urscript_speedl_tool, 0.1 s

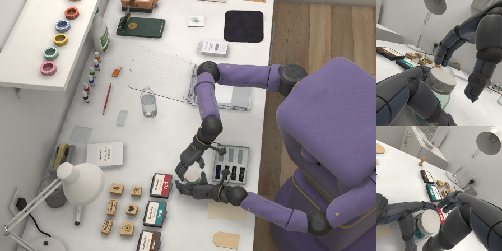R -62 1627 1052, -1 100 -1, -86 -1 -51, 72, tips 16 -4 105, 26 84 107, 7 84 107. L -69 1693 1057, -45 39 81, 88 6 46, 83, tips 16 13 103, 26 -92 106, 7 -92 106. Camera 1729, -4 79 61, 100 5 0

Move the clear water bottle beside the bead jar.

speedl(in_tool([-0.176, -0.081, -0.091, -0.17, 0.27, 0.49]), a=5) # right
rq_move(12) # right
set_thumb([0.004, -0.062, -0.003]) # right
set_index([0.000, 0.057, -0.001]) # right
set_middle([0.000, 0.059, 0.001]) # right
speedl(in_tool([-0.012, -0.003, -0.012, 0.00, 0.00, 0.00]), a=5) # left
rq_move(0) # left
set_thumb([0.000, 0.000, 0.000]) # left
set_index([0.000, 0.000, 0.000]) # left
set_middle([0.000, 0.000, 0.000]) # left
